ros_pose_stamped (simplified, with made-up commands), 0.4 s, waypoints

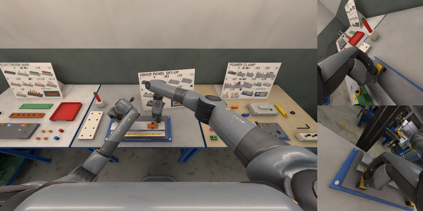R 519 -2 82, 0 1 -100, -99 17 0, 31, tips 17 23 124, 26 71 125, 6 69 125, -13 41 67. L 518 278 82, 0 0 -100, -34 -94 0, 33, tips 17 -20 124, 25 -69 125, 6 -69 125, -13 -40 67. Base. Head 0 52. Camera 125 0 717, 61 0 -79, 0 -100 0
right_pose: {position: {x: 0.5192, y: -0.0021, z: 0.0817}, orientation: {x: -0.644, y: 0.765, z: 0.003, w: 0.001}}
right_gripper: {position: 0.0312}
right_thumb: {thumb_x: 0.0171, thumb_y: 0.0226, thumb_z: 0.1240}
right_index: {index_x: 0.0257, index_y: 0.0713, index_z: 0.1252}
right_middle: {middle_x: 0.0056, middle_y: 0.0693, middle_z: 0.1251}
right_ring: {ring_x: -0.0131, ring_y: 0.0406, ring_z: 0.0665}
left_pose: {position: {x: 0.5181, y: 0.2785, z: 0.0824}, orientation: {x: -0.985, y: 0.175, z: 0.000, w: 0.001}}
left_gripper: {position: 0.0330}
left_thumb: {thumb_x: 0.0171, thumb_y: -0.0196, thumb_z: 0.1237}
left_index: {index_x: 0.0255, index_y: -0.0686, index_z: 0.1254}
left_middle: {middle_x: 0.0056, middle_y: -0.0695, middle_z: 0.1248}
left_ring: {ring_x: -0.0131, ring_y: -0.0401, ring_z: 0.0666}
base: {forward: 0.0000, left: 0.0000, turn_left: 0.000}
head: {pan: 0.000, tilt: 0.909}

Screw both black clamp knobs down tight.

right_pose: {position: {x: 0.5196, y: -0.0018, z: 0.0816}, orientation: {x: -0.630, y: 0.776, z: 0.001, w: 0.000}}
right_gripper: {position: 0.0122}
right_thumb: {thumb_x: 0.0200, thumb_y: 0.0527, thumb_z: 0.1131}
right_index: {index_x: 0.0247, index_y: 0.0534, index_z: 0.1199}
right_middle: {middle_x: 0.0056, middle_y: 0.0545, middle_z: 0.1185}
right_ring: {ring_x: -0.0131, ring_y: 0.0406, ring_z: 0.0635}
left_pose: {position: {x: 0.5174, y: 0.2782, z: 0.0812}, orientation: {x: -0.982, y: 0.191, z: 0.006, w: 0.001}}
left_gripper: {position: 0.0274}
left_thumb: {thumb_x: 0.0170, thumb_y: -0.0218, thumb_z: 0.1236}
left_index: {index_x: 0.0254, index_y: -0.0617, index_z: 0.1247}
left_middle: {middle_x: 0.0056, middle_y: -0.0658, middle_z: 0.1249}
left_ring: {ring_x: -0.0132, ring_y: -0.0406, ring_z: 0.0664}
base: {forward: 0.0001, left: 0.0000, turn_left: 0.000}
